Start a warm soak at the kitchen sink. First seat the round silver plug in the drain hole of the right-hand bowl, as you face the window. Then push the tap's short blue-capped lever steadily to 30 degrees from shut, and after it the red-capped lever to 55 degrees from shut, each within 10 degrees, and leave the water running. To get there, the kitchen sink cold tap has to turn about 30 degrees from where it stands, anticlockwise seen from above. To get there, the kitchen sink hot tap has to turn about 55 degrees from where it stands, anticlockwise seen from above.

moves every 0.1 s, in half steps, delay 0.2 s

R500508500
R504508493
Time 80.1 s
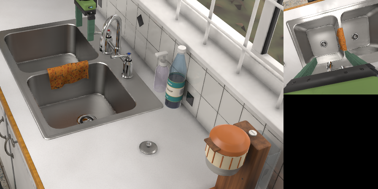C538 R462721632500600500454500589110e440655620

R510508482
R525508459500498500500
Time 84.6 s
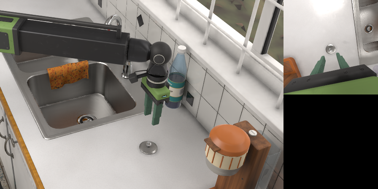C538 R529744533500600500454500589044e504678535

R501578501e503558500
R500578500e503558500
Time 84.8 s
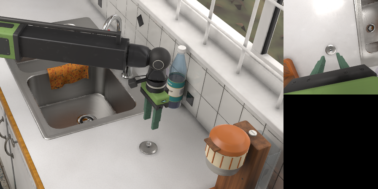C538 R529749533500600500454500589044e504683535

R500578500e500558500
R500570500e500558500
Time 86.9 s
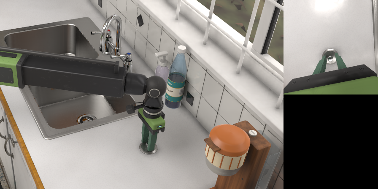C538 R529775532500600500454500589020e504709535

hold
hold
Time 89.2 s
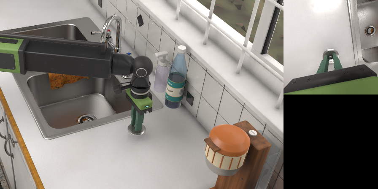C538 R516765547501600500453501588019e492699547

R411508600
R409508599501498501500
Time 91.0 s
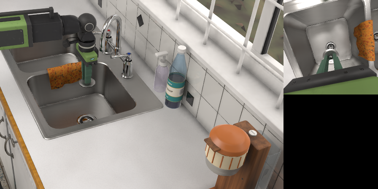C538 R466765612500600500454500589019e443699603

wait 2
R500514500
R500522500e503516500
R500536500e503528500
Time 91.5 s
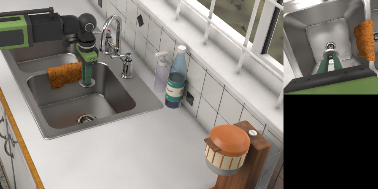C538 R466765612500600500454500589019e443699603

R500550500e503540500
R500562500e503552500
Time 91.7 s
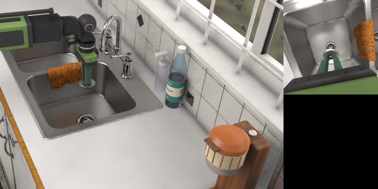C538 R466767612500600500454500589019e443700603

R500574500e503556500
R500580500e503558500
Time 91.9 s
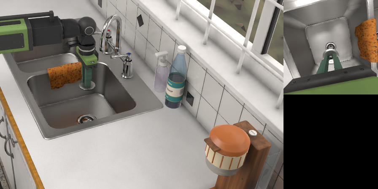C538 R466771612500600500454500589019e443705603

R500578500e503558500
R500580500e503558500
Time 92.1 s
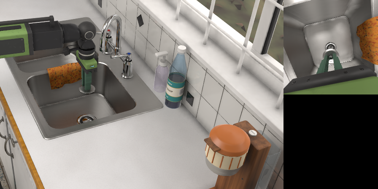C538 R466776612500600500454500589019e443710603

R500578500e503558500
R500580500e503558500
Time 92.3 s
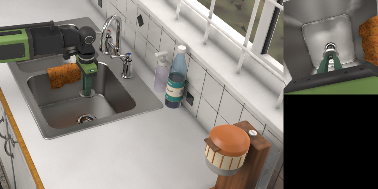C538 R466780612500600500454500589019e443713603

R500580500e503558500
R500580500e503558500
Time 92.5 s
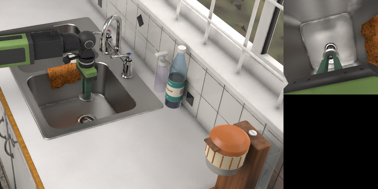C538 R466785612500600500454500589019e443718603

R500578500e503558500
R500580500e503558500
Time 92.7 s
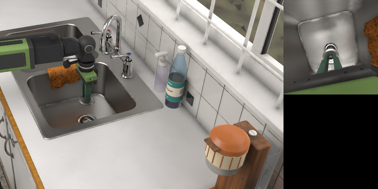C538 R466790612500600500454500589019e443723603

R501578501e503558500
R501578501e503558500
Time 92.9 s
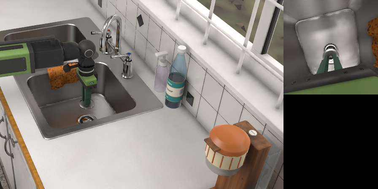C538 R466796612500600500454500589019e443730603

R500580500e503558500
R500578500e500558500
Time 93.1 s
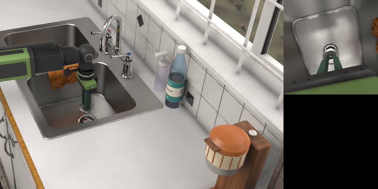C538 R466801612500600500454500589019e443735603

R500578500e500558500
R500576500e503558500
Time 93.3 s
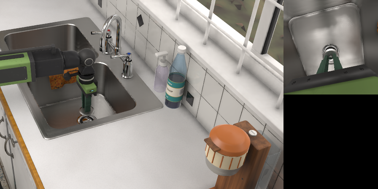C538 R466805612500600500454500589019e443738603

R500570500e501558499
R500560500e501552499
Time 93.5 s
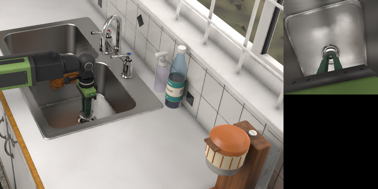C538 R466811612500600500454500589019e443745603

R500544500e501536499
hold
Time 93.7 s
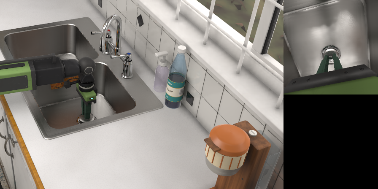C538 R466816612500600500454500589019e443750603

hold
hold
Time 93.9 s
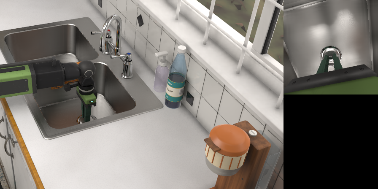C538 R466818612501600500454500589019e443752603

R500510500499500501523
hold
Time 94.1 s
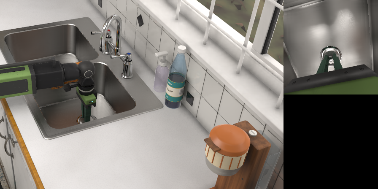C538 R466818612501600500454500589019e443752603

hold
hold
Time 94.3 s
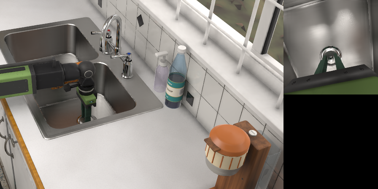C538 R466818612500600500454500589035e443752603

hold
hold
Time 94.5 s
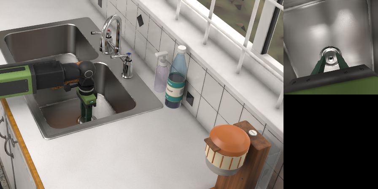C538 R466818612500600500454500589042e443752603

R500506500
R500502500
R500492500e500484497
R500478500e500470497
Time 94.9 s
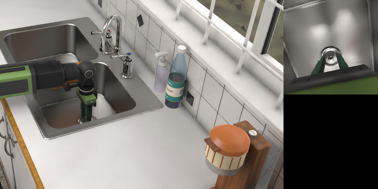C538 R466818612500600500454500589042e443752603

R500464500e500456497
R500450500e500448497
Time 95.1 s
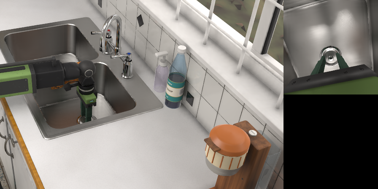C538 R466817612500600500454500589042e443751603

R500440500e501444499
R500436500e501442499
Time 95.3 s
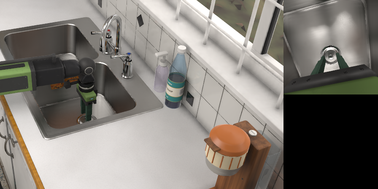C538 R466812612500600500454500589042e443746603

R500438500e501442499
R500436500e501442499
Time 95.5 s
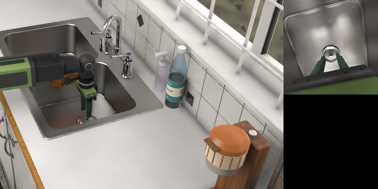C538 R466807612500600500454500589042e443741603

R500438500e501442499
R500434500e501442499
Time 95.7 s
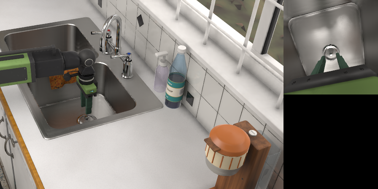C538 R466803612500600500454500589042e443738603

R500436500e501442499
R500436500e501442499
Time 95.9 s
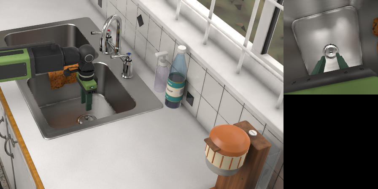C538 R466797612500600500454500589042e443731603

R501438501e501442499
R501436501e501442499
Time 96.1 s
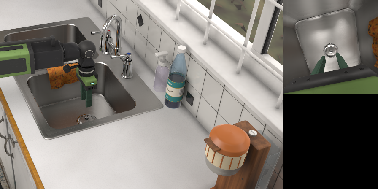C538 R466792612500600500454500589042e443726603

R500436500e501442499
R500438500e500442497
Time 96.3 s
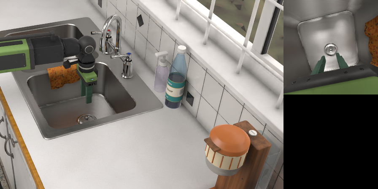C538 R466788612500600500454500589042e443724603

R500436500e500442497
R500436500e500442497
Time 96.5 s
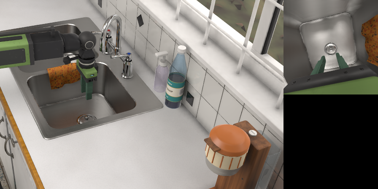C538 R466783612500600500454500589042e443719603

R500438500e500442497
R500444500e500442497
